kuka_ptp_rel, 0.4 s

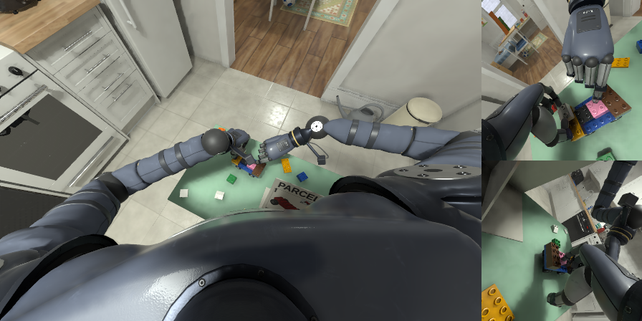R joints 28 68 -66 116 108 -38 -98, 338 -164 63, 24 29 -93, -32 93 21, 52, tips 15 1 124, 15 92 126, 6 44 74, -10 40 66, -21 39 60. L joints 39 18 -76 113 23 -74 38, 384 -73 76, -3 2 -100, -70 71 4, 16, tips 18 -25 108, 18 -66 109, 6 -45 63, -10 -43 56, -22 -42 51. Torso joints 708. Base. Head -13 67. Camera 106 -13 654, 38 -8 -92, -22 -98 0

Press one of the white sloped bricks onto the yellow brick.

R: PTP_REL {A1 0.00, A2 -0.03, A3 0.03, A4 -0.09, A5 0.10, A6 -0.05, A7 -0.10}
R: GRIP(49.8)
L: PTP_REL {A1 -0.26, A2 0.06, A3 -0.12, A4 -0.65, A5 -0.20, A6 0.73, A7 -0.21}
L: GRIP(0.9)
